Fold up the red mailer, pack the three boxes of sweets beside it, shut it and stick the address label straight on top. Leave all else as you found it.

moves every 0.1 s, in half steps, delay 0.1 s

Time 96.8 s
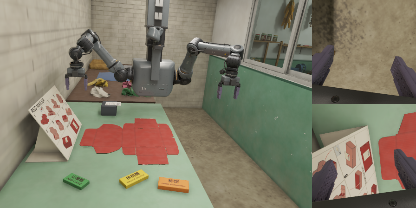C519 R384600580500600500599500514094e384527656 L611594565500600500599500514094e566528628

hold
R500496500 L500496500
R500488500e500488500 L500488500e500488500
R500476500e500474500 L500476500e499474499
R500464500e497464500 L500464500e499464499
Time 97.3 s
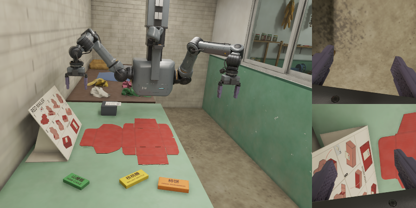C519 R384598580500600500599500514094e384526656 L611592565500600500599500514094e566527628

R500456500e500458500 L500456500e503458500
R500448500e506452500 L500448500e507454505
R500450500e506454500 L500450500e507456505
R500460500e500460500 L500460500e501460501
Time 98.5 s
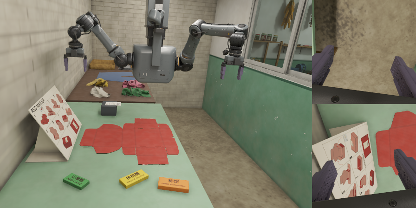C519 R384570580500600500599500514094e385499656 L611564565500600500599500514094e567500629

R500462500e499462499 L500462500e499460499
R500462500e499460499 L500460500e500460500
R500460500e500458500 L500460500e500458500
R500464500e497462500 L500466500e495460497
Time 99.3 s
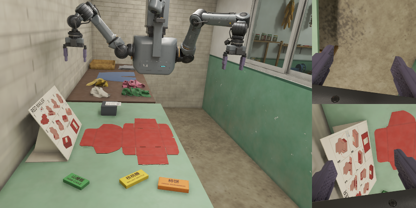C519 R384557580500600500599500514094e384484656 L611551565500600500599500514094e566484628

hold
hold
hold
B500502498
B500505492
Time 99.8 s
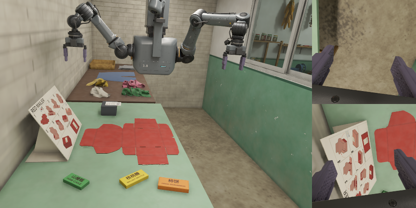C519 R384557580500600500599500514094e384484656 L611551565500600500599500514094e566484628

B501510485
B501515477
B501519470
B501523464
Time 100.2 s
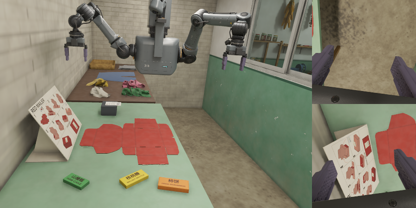C519 R383557587500600500600500509094e387484661 L609551559500600500600500509094e568484625

B502528458
B503532451
B503536445
B503539440
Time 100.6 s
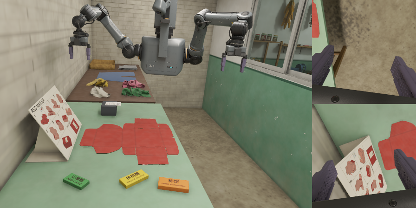C519 R384557604500600500600500495094e397484676 L604551546500600500600500495094e571484618

B504542435
B505544431
B505547428
B505549424
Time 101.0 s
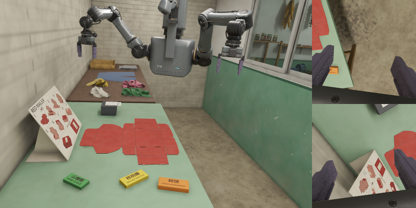C519 R389557629500600500597500475094e415484697 L592551528500600500597500475094e575484605

B505551422
B505552420
B506553418
B506554417
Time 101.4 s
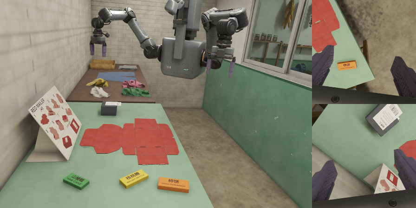C519 R401557657500600500588500452094e443484716 L574551510500600500588500452094e576484589

B506554417
B506553418
B506553419
B506551421
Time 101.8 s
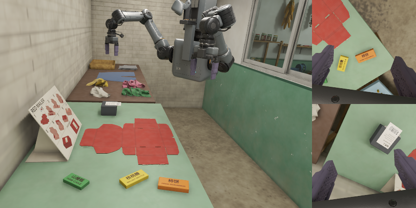C519 R421557682500600500573500432094e476484729 L551551496500600500573500432094e573484572

B505550423
B505548426
B504546429
B504543434
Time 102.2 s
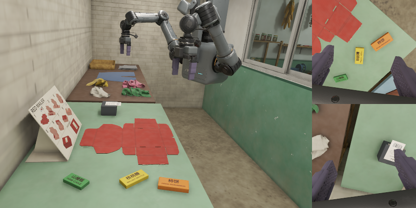C519 R445557700500600500555500417094e509484733 L528551489500600500555500417094e566484557

B504539438
B503536443
B503533449
B502530455
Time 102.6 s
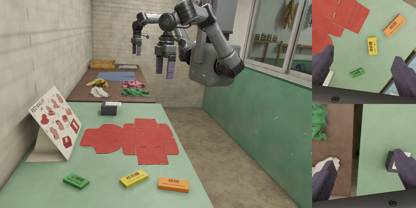C519 R465557711500600500539500408094e536484730 L508551487500600500539500408094e558484547

B502525462
B501520468
B501516475
B501512482
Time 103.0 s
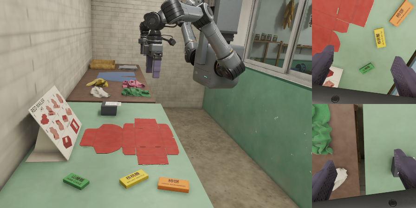C519 R479557715500600500528500404094e553484726 L496551488500600500528500404094e553484541

B500507489
hold
hold
hold
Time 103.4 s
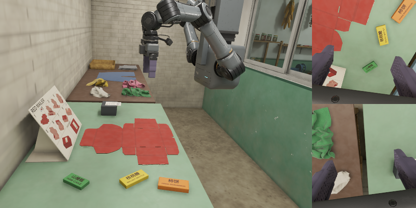C519 R482557715500600500526500403094e558484724 L493551488500600500526500403094e551484540

hold
R500500500499500501493 L499502496499498499488
R503504500490498504500 L491508478488488495500
R507510502483496505485e527520530 L483514457475478490477e477520510
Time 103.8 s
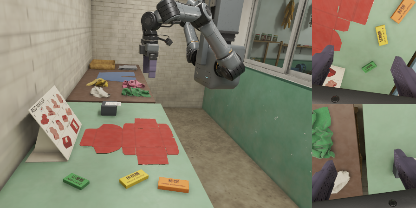C519 R482557715499600499526499403094e558484724 L493551487501600498527498404094e551485540

R510512502478496506500e532526536 L476518446468472488500
R508512500477496507493e533534540 L475516439464468490470
R507512499477496510500e535534536 L472518436458464489500
R507514499474496510492e538530530 L472518433454462490487
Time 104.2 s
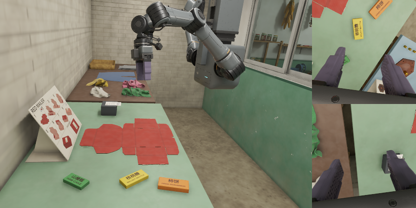C519 R484560716494598482529485406072e564490732 L488555475512596476547473416058e544491541

R507514496474494510500 L471518432451460493500
R506514495474494510493 L471518432446458497489
R505516490473496508500 L471518435445460501500
R505518490473494508492 L472518439442462504488
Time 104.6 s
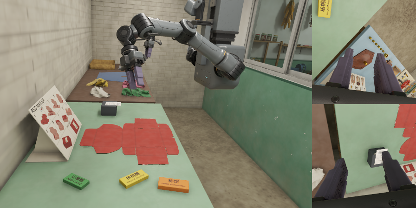C519 R486563715488592462535468412057e571498739 L482559460529581449566445450035e534504542

R502520487473494508500 L473516441437464508500
R501520486473494508493 L476516446434466511488
R500522482471494510500 L477514453433470515500
R500524479470494508492 L478514461431476516489
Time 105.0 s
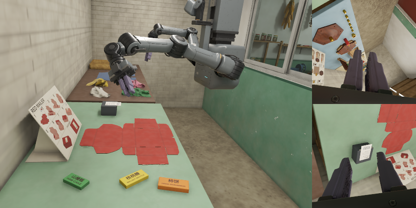C519 R486567712485581443541453422042e575511747 L477563448542554427578437498011e525523541

R497524476470492508500 L480514469430484517500
R496524474471492507493 L482514474427490520500
R495528470470492505500 L483512481427496523500
R492532464470490505493 L484510485428502522500
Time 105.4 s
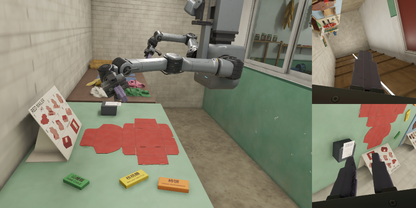C519 R485573706485565426548439437027e577523752 L473565441546517413583458536000e522544540

R491534457471490504500 L486510491428508522500
R488536451473490503492 L488512495428514522500
R487540447473488503500 L487512501431524519500
R484542447474486501495 L488510505431530516500
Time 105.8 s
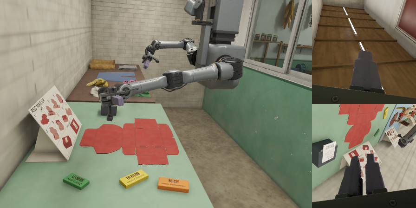C519 R483580696490547412555429456012e573533754 L470568440540477411591495542000e524564535

R485540444479486500500 L488510511433534515500e539578460
R483542440483488499495 L489512512436540512500e541570450
R483542440486488499500 L491512516440546508500e543564456
R483540440489488499500 L492512521443548503500
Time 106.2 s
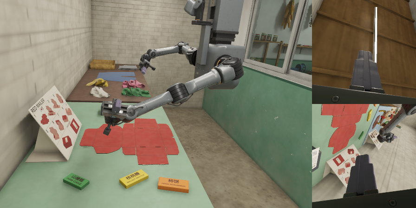C519 R480590683500533406558423473000e562541754 L468570442521440423597519512000e531581528

R482540438490488498500 L492514524445552498500
R482540438492488497500 L490514525448556496500
R485540438496490498500 L490518528451558490500
R485540438497490500500 L491518529454558485500
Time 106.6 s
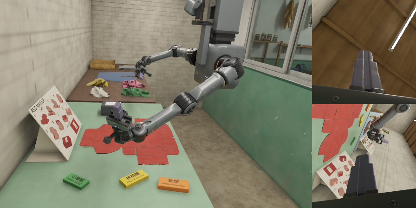C519 R476599670510526404559421484000e549548751 L465573448494414449593514466000e541591518

R485540438499490499500 L493522531457560479500
R484538437500490500500 L493522534460560477500
R484538437503490500500 L491524535463560471500
R484540437506490500500 L492528536466560466500
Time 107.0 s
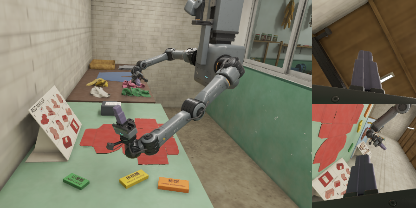C519 R473607656517525405560420490000e536556746 L464578455466407486569485429000e550594507

R486542437510490502500 L495530537469558463500
R486542437512490505500 L497534538471558459500
R486540437514488506500 L497536538473556455500
R488542438518488508500 L497538538473552452500
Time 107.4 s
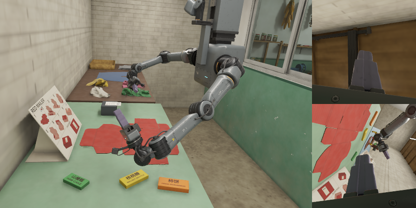C519 R469616642524532409562422489000e524562737 L462585463443422526524454415000e558592497

R488544438523486511500 L498542540474548448500
R490544441528484513500e438488440 L501544540477546445500
R490542444530482516500 L502546541478542442500
R490538450531482520500 L502548541476536441500
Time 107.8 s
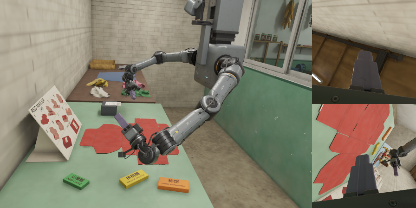C519 R467626628531550419570430484000e511562725 L462595472433455559473441424000e563585489

R494536454533480522500 L504554540476532438500
R494536460533480522500 L506558540475528436500
R492530467530480521500 L505562541472520436500
R496526474530480521500 L508566541469516436500
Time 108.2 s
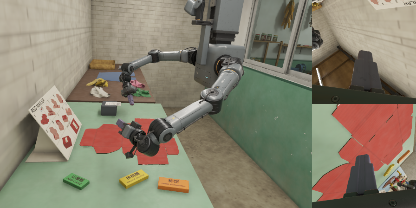C519 R466634619532572439583447481000e500558710 L463607481438498578432452445000e564575483

R497522479530480521500 L509568540465512437500
R494520478527482521500 L508566536459510443500
R494518481524482521500 L512566532455508447500
R495514486523482520500 L515562529452506452500
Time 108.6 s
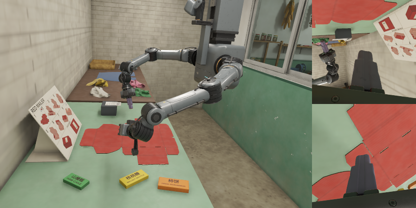C519 R465639614526588460592465485000e494553696 L465621489454545577411476461000e561563481

R495512488522482518500 L519556524448506458500
R496510490520482519500e488474454 L519552521448508463500
R496510493519484518500 L518544517449510470500
R496508493518484517500 L519538512450510475500
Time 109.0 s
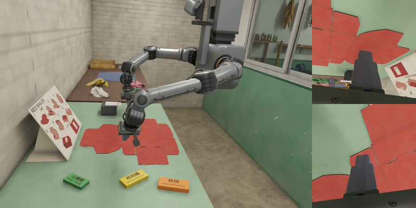C519 R464642611517596477598481494000e491549686 L469634494477581554405492471000e554554484

R496508493516486515500 L517532507453510478500
R496506493515486514500 L515528505457510482500
R497506494514486512500 L514524506460510488500
R496504493514488512500 L514520506462510491500
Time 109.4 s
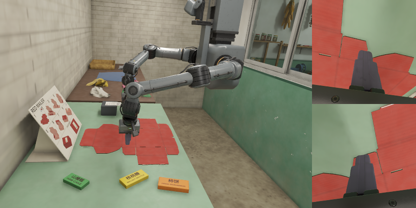C519 R463643610508599491600492503000e490546677 L473641495493597524402498480000e548549490

R497504494514488512500 L510516505466510493500
R496502496512490511500 L510516502472510493500
R499502496505494506500 L505510503483506496500
hold
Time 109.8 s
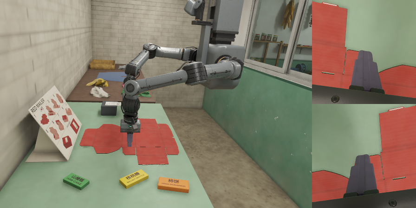C519 R462644608500600500599500511000e490544670 L475644496500600501401500488000e544547493

hold
hold
R500522500 L500522500
R500546500 L500546503
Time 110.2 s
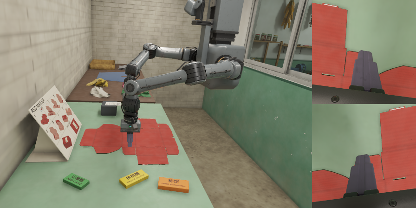C519 R462645608500600499599500511000e490544669 L475645496500600500401500488000e544547494

R501558499 L503560503
R500558497 L500558503
R500550497 L501548501500500500500
R500538500 L501538501
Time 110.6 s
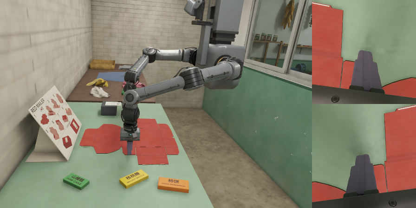C519 R462657608500600500599500511000e490551667 L475657497500600500401500488000e542554496

R500524500501500501500e501510489 L499526499
R501516499e501502489 L500518500
R500512497 L499512501
R499512499 L500512503
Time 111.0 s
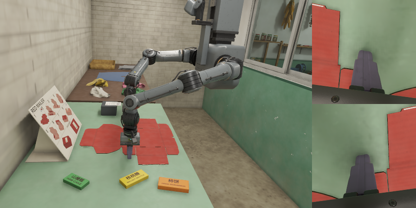C519 R462662608500600500599500511000e490554664 L475662497500600500401500488000e541558498

R499514499 L500512503
hold
hold
R499508496500492497500 L498508507500508497500
R499504490500486494500 L498504513500514494500
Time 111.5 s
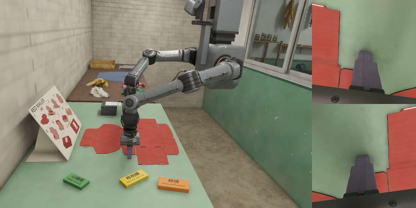C519 R462662608501600500599499512000e490554664 L475662497501600500401501489000e541558498

R501502480499490496500 L496504522502512496500
R503504473499496499500 L497504527
R504504483 L499504520
R503502489499498501500
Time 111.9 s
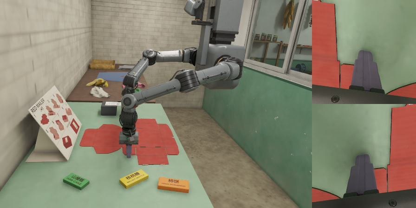C519 R462662605503600501598496518000e490554660 L474662499503600499400503495000e538558501

R502502490497498511500 L501502513501502510500
R502500490493498522500 L501500513502502523500
R503498489491500529500 L501496513503502530500
R503496489493500531500 L499496514502500533500
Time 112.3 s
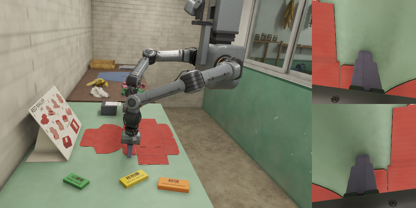C519 R462662605492600500598508518000e490554663 L474662499492600498400492495000e543557495

R503496489491500532500 L496494514502500533500
R503494489490504531500 L496492514504498534500
R505492488492510524500 L498490515503492527500
R505488485494512514500 L501488516503486516500
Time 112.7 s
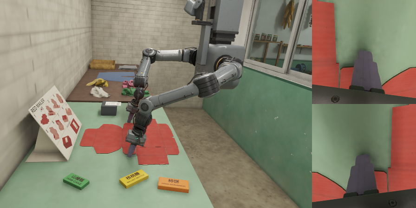C519 R462661605469595497594532515000e490553668 L475661499469595496405469493000e556557483

R504480483495508507500e501490489 L496482520
R503474479e499484493 L496476522
R504470475e499480493 L494472527504502502500
R504470472 L496472531
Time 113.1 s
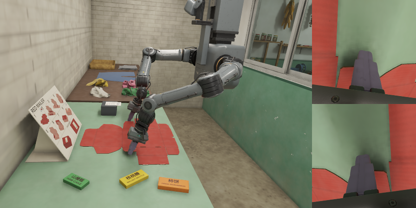C519 R462657605464593499593536509000e490551667 L475656500465593493407465487000e560556481

R504480475 L497484527
hold
hold
hold
R506492476 L499494523e491492505
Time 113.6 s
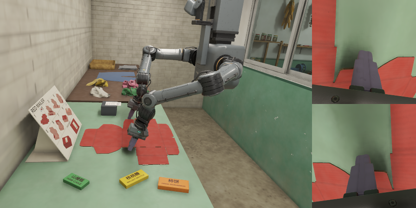C519 R462653603464593499593536509000e490548666 L474653502465593493408464487000e560554480

R507482466 L497484532
R506478459 L497482538
R506480462496498498500 L499484538
R505486458495496494500 L498486542506504495500
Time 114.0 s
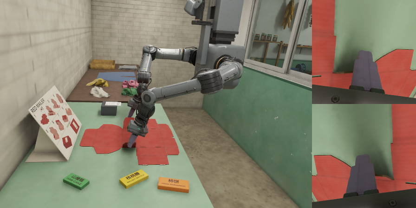C519 R463650598464593497593536509000e490547664 L473650506464593495408464487000e559552481

R506494449491494487500 L496494549510506491500
R506508444490494480500 L493508558515506484500
R506518441489496475500 L494520562517506477500
R509528441489496472500 L493526560515504475500
